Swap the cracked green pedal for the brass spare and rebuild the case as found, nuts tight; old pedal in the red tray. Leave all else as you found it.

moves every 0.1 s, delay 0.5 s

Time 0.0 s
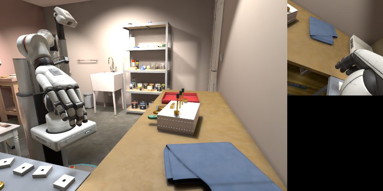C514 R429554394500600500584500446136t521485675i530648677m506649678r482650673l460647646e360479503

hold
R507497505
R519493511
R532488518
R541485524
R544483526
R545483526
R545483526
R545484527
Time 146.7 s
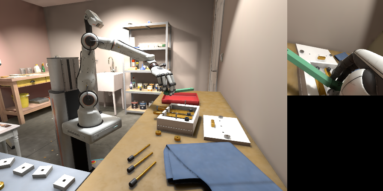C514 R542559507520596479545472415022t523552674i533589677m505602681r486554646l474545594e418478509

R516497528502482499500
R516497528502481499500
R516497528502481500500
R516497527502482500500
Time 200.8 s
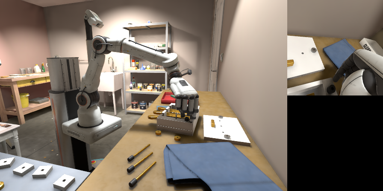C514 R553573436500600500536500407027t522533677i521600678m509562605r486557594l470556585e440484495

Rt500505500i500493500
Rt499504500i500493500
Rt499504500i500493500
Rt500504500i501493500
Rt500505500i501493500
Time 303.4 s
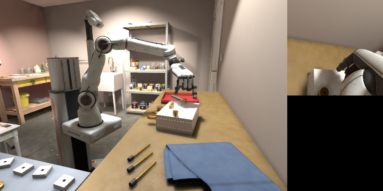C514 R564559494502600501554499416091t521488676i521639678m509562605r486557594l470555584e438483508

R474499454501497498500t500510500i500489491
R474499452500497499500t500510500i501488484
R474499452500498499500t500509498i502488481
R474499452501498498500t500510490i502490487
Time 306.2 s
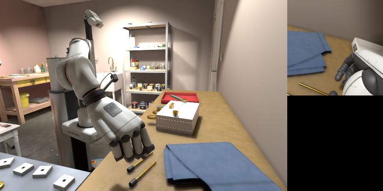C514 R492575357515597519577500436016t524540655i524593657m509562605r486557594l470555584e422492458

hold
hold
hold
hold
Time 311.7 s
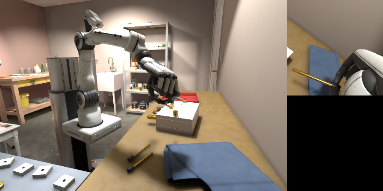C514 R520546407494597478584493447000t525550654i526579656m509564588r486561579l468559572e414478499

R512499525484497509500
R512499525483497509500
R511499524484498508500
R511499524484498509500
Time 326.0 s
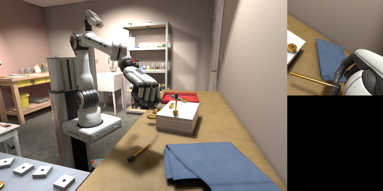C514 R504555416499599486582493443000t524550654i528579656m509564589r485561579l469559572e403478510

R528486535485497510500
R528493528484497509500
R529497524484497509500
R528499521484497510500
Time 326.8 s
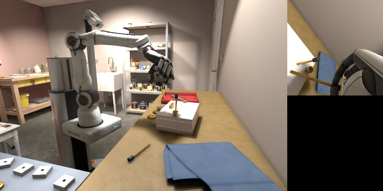C514 R522537449481584449587490452000t525550654i528579657m509564589r485561579l469559572e398478506

R526500519484497509500
R526501519483497509500
R523503518484497509500
R521507516485497508500
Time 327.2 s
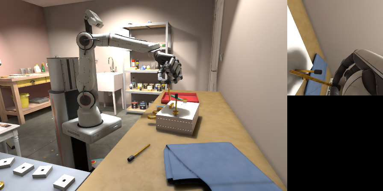C514 R533535458473565429590491458000t525550654i528579657m509564589r485561579l469559572e415478505

R515512511489498506500
R507517505494499503500
R501515500
hold
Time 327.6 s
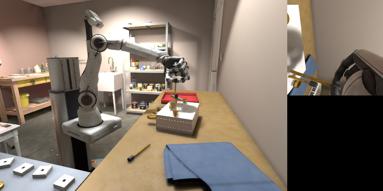C514 R545534466469542415593494463000t525550654i528579657m509564589r485561579l469559572e432481510

hold
R498499500
hold
hold
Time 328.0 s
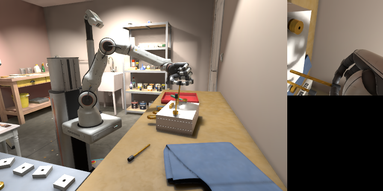C514 R551539469468528409594496466000t525550654i528579657m509564589r485561579l469559572e443485514

hold
R498499498
hold
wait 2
R498500500499500498500
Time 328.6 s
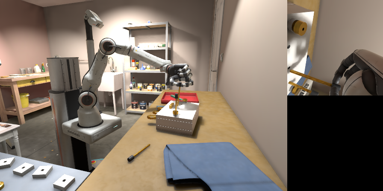C514 R551540469469528409594496466000t525550654i528579657m509564589r485561579l469559572e444486514

R498501499498500497500
R498501499498500496500
R498500499498500496500
hold
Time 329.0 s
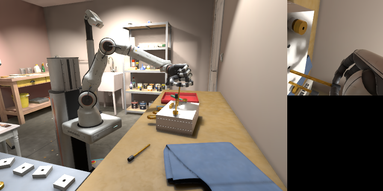C514 R551540469469528409594496466000t525550654i528579657m509564589r485561579l469559572e444485514

hold
R499499500t505520490
hold
hold
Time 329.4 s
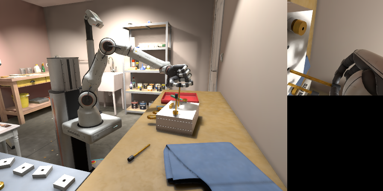C514 R550541469470527408594490466000t525550654i528579657m509564589r485561579l469559572e444485514

R499501499
R499503499
R499504499
R499504499
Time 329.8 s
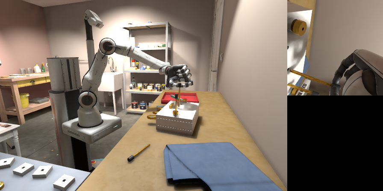C514 R550541469470527408594489467000t525550654i528579657m509564589r485561579l469559572e444485514

R499505499
R499505500
R498499500
R498498499
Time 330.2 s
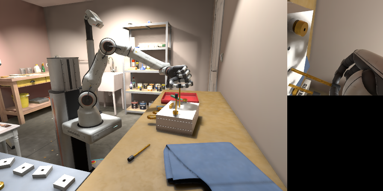C514 R550542469470527408594489467000t526550654i528579657m509564589r485561579l469559572e444486514

hold
hold
hold
hold
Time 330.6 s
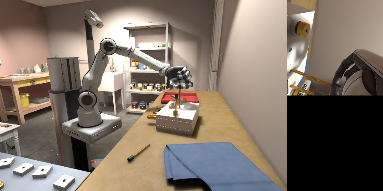C514 R551543469471527408594489467000t525551654i528579657m509564589r485561579l469559572e445486514

R499496500
R499493500
hold
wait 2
R498499499501500501500
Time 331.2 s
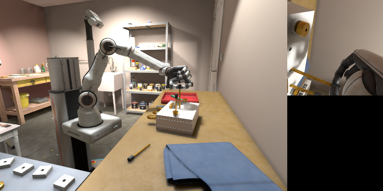C514 R550543469470527408594489467000t526550654i528579657m509564589r485561579l469559572e444486514

R498500499501500503500
R499502499501500503500
R499504499
R499504499
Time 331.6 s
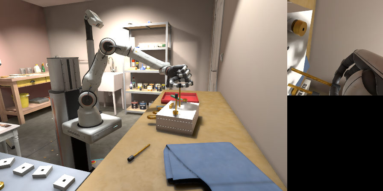C514 R551541469470527408594489467000t526550654i528579657m509564589r485561579l469559572e444486514

R498504500
R498505500t505519491
R499505500
R499504499
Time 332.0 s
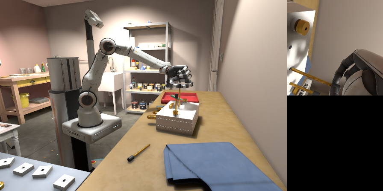C514 R550542468469527409594493466000t526550654i528579657m509564589r485561579l469559572e444486514

R499504499
R499504500
R499504500
R499504500
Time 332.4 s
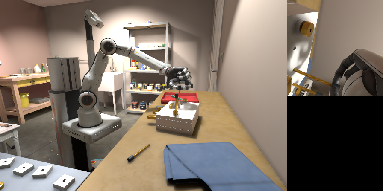C514 R550545468469527409594493466000t526550654i528579657m509564589r485561579l469559572e445486514

R498504499
R498504500
R499505500
R499505500
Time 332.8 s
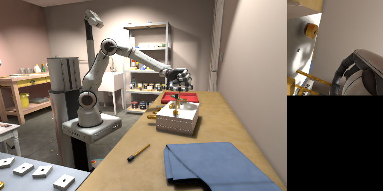C514 R550547468469527409594493466000t526550654i528579657m509564589r485561579l469559572e446486514

R499505499
R499504499
R499504500
R499503500
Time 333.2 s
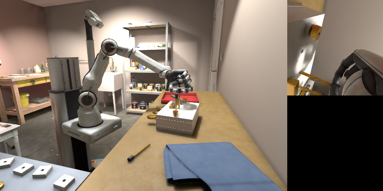C514 R550549468469527409594493466000t527550654i528579657m509564589r485561579l469559572e446487514

hold
R499499499
hold
hold
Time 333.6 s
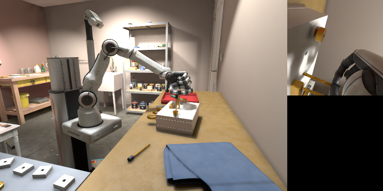C514 R550552468469527409594493466000t526550654i528579657m509564589r485561579l469559572e447487515

R498499500
hold
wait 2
Rt503516493i501484491
Rt501506498i500494497
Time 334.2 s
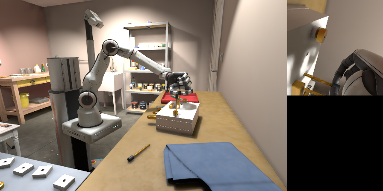C514 R551552468469527409594493466000t526550654i528579657m509564589r485561579l469559572e448487515

Rt500499500i501500500
Rt501499500i501501500
Rt501498499i501501499
Rt501498499i501502499
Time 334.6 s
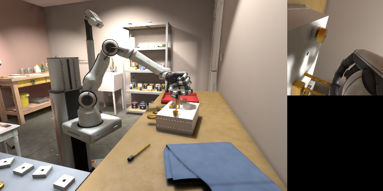C514 R550552468469527409594493466000t526550654i528579657m509564589r485561579l469559572e447487515

Rt500495500i500506499m500499502r500499501l500499501
Rt499490501i498513500m500499507r500498506l501498505
Rt498493501i497510500m500497510r500498505
Rt498497500m500498511r500498509l501498508
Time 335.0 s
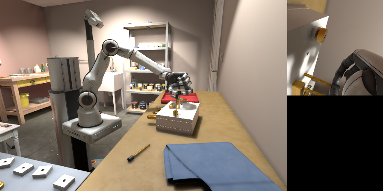C514 R550552468469527409594493466003t526548655i527581657m509564589r485561579l469559572e447487515

Rt499501500i498501500m499500508r500500506l501499505
Ri499500500m499501505r500500505l500500504
R499498500m500501503r500500503l501500502
R500490504m500500502r500500503l501500502
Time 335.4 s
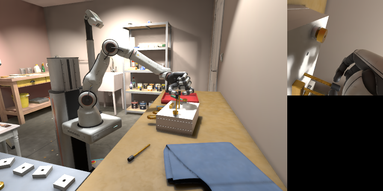C514 R550552468469527409594493466015t526541655i527590657m509563594r486559583l469558575e447487515

R501480508r500499502l501500502
R493477497504501498500r500499502l501500502
R482480479509501495500l501499502
R473485463513502493500
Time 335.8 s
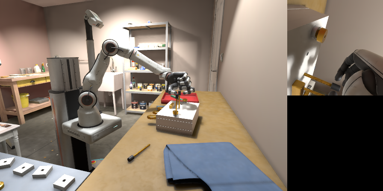C514 R550552468469527409594493466016t524540655i524593656m509562604r486559590l469556581e447487515

R469492457515502493500
R469496455515502493500
R469496455514502492500
R468495454514503492500
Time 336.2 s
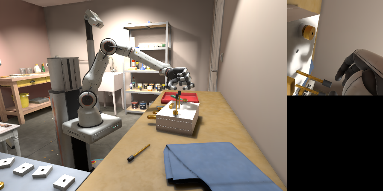C514 R549545468469531410594493466016t524540655i524593657m509562605r486558593l470556584e445486514

R468496454514503492500
R468497453515502492500
R468499454515502492500
R469503456515503492500
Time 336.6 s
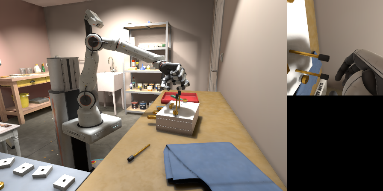C514 R536543450471552420592491461016t524540655i524593657m509562605r486557594l470555585e426479507

R470509458515503491500
R472514460515502491500
R475519464515502491500
R478522469515503492500
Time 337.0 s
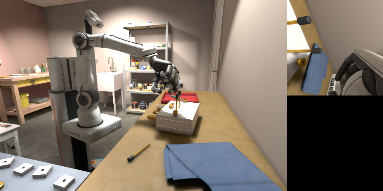C514 R523543431475572435589490455016t524540655i524593657m509562605r486557594l470555585e410477505

R480524472514503492500
R483524475513503492500
R483526476513503492500
R482527475514502492500
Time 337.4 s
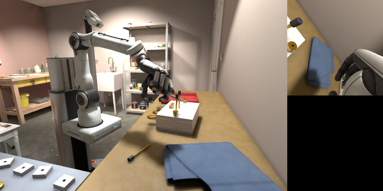C514 R511549414483588455586490450016t524540655i524593657m509562605r486557594l470555585e403477508

R480529473515503492500
R481530472515503492500
R481531472515503491500
R480531472515503491500
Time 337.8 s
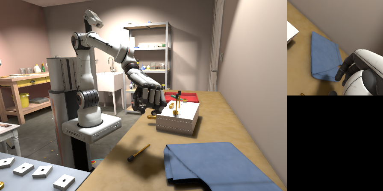C514 R503560403493597475583492444016t524540655i524593657m509562605r486557594l470555585e407477506

R481531475514502492500
R486529481511502494500
R492525489506502497500
R497517497502501499500
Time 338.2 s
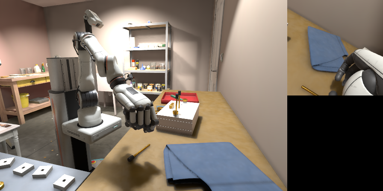C514 R496574392504600498580496440016t524540655i524593657m509562605r486557594l470555585e413478496

R498508501
R499502501
hold
hold
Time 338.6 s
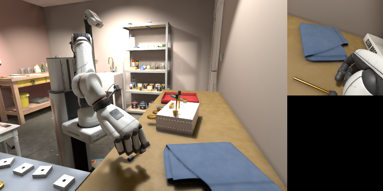C514 R489587383515597518578500437016t524540655i524593657m509562605r486557594l470555585e418482478

hold
hold
R500499502
R501499502
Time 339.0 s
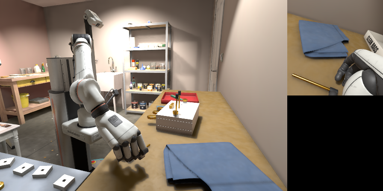C514 R489591382515597518577500436016t524540655i524593657m509562605r486557594l470555585e418483474

hold
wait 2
R498504500500497499500
R497509499500494499500
R498513499500495500500
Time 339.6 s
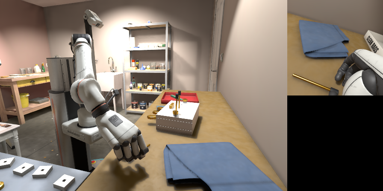C514 R489591383515597518577500436016t524540655i524593657m509562605r486557594l470555585e418483475

R499514500
R499510501
hold
hold
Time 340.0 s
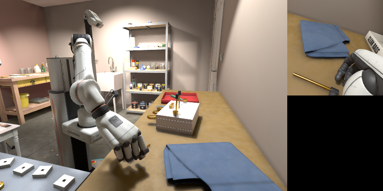C514 R489592383515597519579499439016t524540655i524593657m509562605r486557594l470555585e419484474

Rt500502500i500497500
Rt500504500i500495500
hold
Rt500503500i501495500
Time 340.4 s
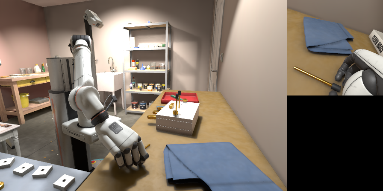C514 R488597382514597519581500441016t525540654i525593656m509562605r486557594l470555585e419485470

Rt500502500i501495500
Rt500502500
R500499501t500503500i500495500
Ri500495500
Rt499503500
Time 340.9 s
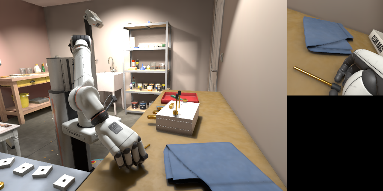C514 R488597382514597519581500441010t525544654i525589656m509562605r486557594l470555585e419485470

Rt500504500i501495500
Rt500502499i500497498l500500499
Rt501509496i502490495m500500497r500500497l500501497
Rt502516492i503484490m500500495r500500496l501500496
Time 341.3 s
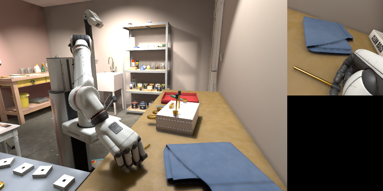C514 R488597382514597519581500441005t525547654i526584657m509562605r486557594l470555585e419485470

Rt502518491i503483490r500500496l501501496
Rt502520491i503482490m500500495r500500496l501501496
Rt503519491m500500496r500500496l501501496
Rm500500496r500501496
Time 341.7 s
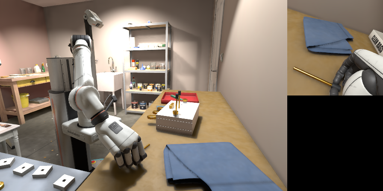C514 R488597382514597519581500441002t524548654i526581656m509562605r486557594l470555585e419485470

Rm500500496r500501496l500501497
Rt504517492i498485491m500500496r500501496l500501497
R500497501t504513494i497489494m500500496r500501496l500501497
R500484501t504508496i495493496m500500496r500501496l500501497
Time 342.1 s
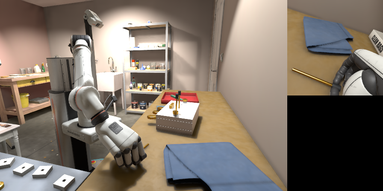C514 R488597382514597519581500441000t524550654i528579656m509562599r486557588l470557579e419485470

R501470503499500500500m500501496l500501497
R506461515496499502500t504510496r499502498l500501498
R513460529493499504500t503512495i501490495m500502498l500501499
R519462538489499506500t502514494i502488494r499502499
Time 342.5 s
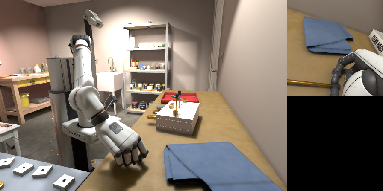C514 R488597382514597519581500441000t523550654i534578656m509562593r486558583l470558575e419485470

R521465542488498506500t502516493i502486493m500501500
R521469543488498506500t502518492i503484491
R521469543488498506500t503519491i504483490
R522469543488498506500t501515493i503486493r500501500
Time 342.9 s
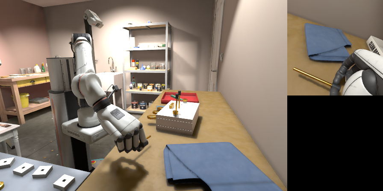C514 R490584386512598515581499442001t526549654i526579656m509563589r486560580l469559572e418482478

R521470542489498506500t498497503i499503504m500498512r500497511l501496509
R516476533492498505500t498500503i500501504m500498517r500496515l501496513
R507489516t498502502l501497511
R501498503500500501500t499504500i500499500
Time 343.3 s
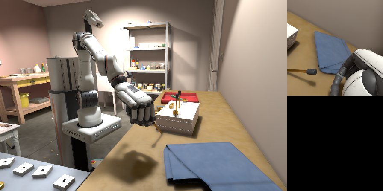C514 R499569403503600496582495444000t527557652i527573653m509564588r486561579l469560572e411478499

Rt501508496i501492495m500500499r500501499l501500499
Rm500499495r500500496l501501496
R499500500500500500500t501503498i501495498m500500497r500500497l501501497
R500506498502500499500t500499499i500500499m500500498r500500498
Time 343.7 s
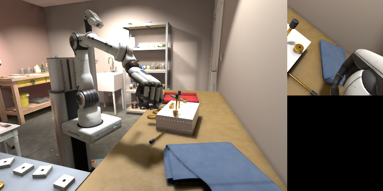C514 R507558419496598481584493447000t525556655i527575657m509562602r486557591l469555582e402478510

R501515496506501497500t500491500i499510500m500500502r500500501l501500502
R501526493511501495500t500484502i498518500m500500503r500500503l500500503
R502533491514501493500t500484501i498518501
R502536489515502492500i498511500m499500503r500500502l500499502
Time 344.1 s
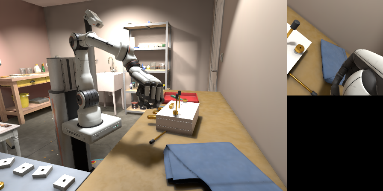C514 R507558418496598481584494447000t525558654i527574656m509562602r486557591l470556582e402478510

R502536489515502492500t499496499i499504500
R501535490513502492500m500500501
R501534491511502493500
R500530495508501495500t500501500
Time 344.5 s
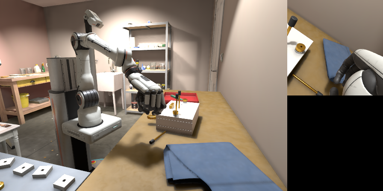C514 R508566417500600493584496445007t525546655i525587656m509562604r486557593l470556583e405477507

R500522498
R500513500
hold
R499500500500500500500
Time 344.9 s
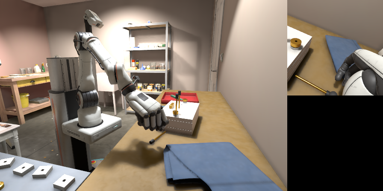C514 R509582414511598514582499443018t524539655i524594657m509561606r486557594l470555585e414478496

hold
hold
R500506500
R500512500
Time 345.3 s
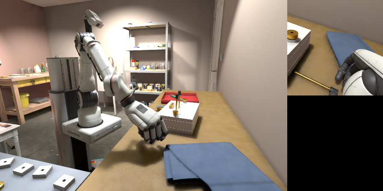C514 R510591413514597519582499442017t524540655i524594657m509562606r486557594l470555585e419479489

R499514501
R499511501
R499507500500501500500
hold
